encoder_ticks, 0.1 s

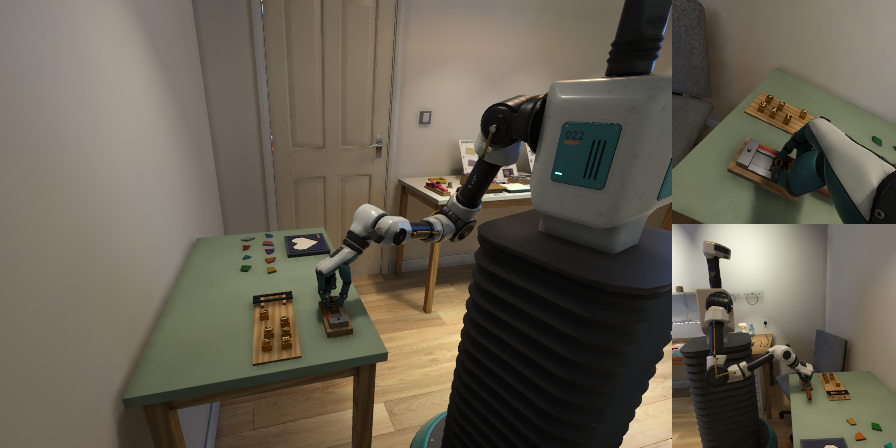R joints -11 26 121 18 -64 36, 414 -299 825, 11 25 -96, 96 -29 3, 6, tips 16 32 124, 16 62 125, 6 44 64, -10 42 58, -22 41 52. Torso joints 353. Camera 721 270 1280, -45 -82 -36, -88 48 0
1924,2340,3420,2252,1320,2458,6,16,32,124,16,62,125,6,44,64,-10,42,58,-22,41,52,353

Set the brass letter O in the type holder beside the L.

1932,2345,3431,2254,1303,2466,6,16,33,123,16,62,125,6,44,65,-10,42,58,-22,41,52,353
